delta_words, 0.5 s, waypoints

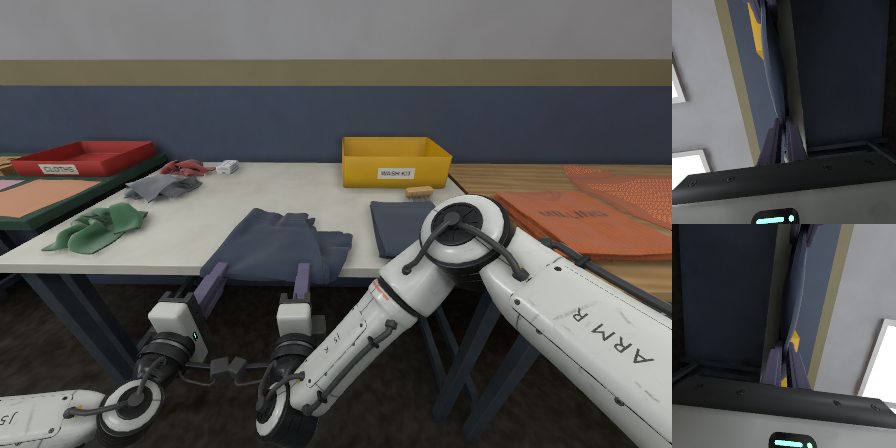R -67 366 401, -3 0 100, 0 -100 0, 9. L -242 367 403, 6 0 100, 0 100 0, 9. Base. Head -9 32. Camera 376, 0 52 85, 100 0 0

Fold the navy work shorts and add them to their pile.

R up 42 tipaway 0 close 4 L left 1 up 40 away 1 tipaway 0 close 4 B500500500 E500500
